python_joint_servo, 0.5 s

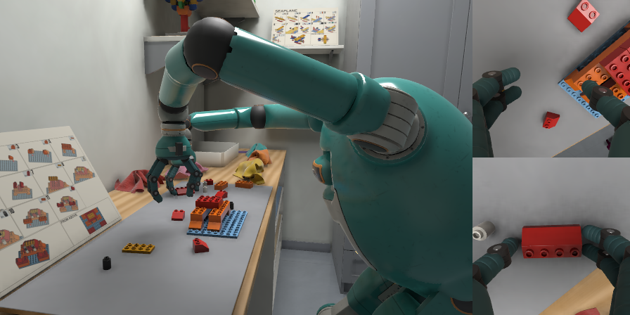R joints 101 62 -70 76 89 -87 -2, 610 -265 27, -2 0 -100, 78 63 -2, 71, tips 0 -46 146, 12 42 146, -12 42 147. L joints 136 52 -104 94 -69 72 -75, 532 81 109, 1 0 -100, -76 -65 -1, 68, tips 0 43 146, 12 -42 146, -12 -42 147. Torso joints 364. Base. Camera 259 883 338, 14 -98 -16, -99 -14 1
right.servo_j([1.756, 1.082, -1.223, 1.326, 1.559, -1.513, -0.043])
right.gripper.move(0.071)
right.move_thumb(0.000, -0.046, 0.146)
right.move_index(0.012, 0.042, 0.146)
right.move_middle(-0.012, 0.042, 0.147)
left.servo_j([2.370, 0.902, -1.809, 1.641, -1.203, 1.264, -1.312])
left.gripper.move(0.068)
left.move_thumb(0.000, 0.043, 0.146)
left.move_index(0.012, -0.042, 0.146)
left.move_middle(-0.012, -0.042, 0.147)
torso.move(0.364)
base.move(0.000, 0.000, 0.000)

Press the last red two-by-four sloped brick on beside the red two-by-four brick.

right.servo_j([1.768, 1.083, -1.216, 1.374, 1.562, -1.530, 0.039])
right.gripper.move(0.046)
right.move_thumb(0.000, -0.039, 0.145)
right.move_index(0.012, 0.033, 0.146)
right.move_middle(-0.012, 0.033, 0.147)
left.servo_j([2.304, 1.088, -1.967, 1.581, -1.215, 1.163, -0.739])
left.move_index(0.012, -0.042, 0.147)
